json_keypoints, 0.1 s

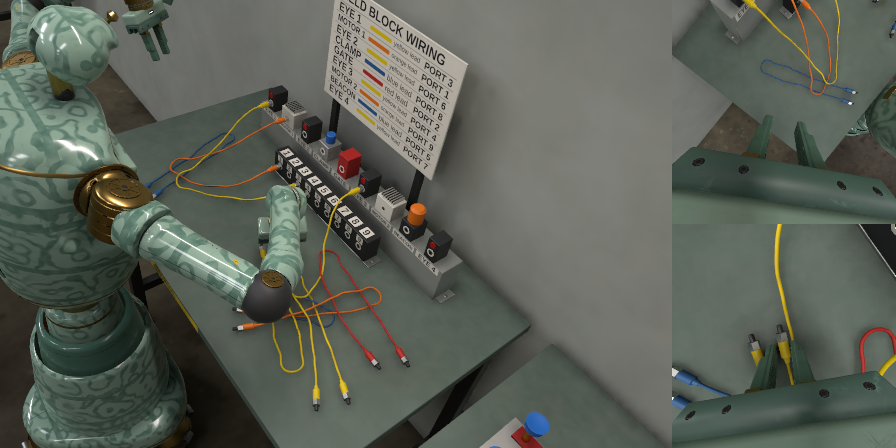R 428 -260 874, 11 21 -97, 89 -46 0, 20. L 412 311 1115, 16 -30 -94, -89 -45 -1, 32. Base. Camera -125 -1019 1937, 49 51 -71, 79 -60 12
{"right": {"points": [414.8, -285.8, 990.2, 410.4, -251.3, 873.6, 445.7, -269.7, 873.6]}, "left": {"points": [392.3, 347.4, 1227.9, 388.7, 299.3, 1115.0, 434.6, 322.7, 1115.4]}, "base": [0.0, 0.0, 0.000]}

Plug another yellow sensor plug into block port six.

{"right": {"points": [414.3, -285.1, 985.7, 410.0, -250.7, 869.2, 445.3, -269.1, 869.2]}, "left": {"points": [392.4, 347.4, 1227.8, 388.7, 299.3, 1114.9, 434.7, 322.7, 1115.2]}, "base": [0.2, 0.0, 0.001]}
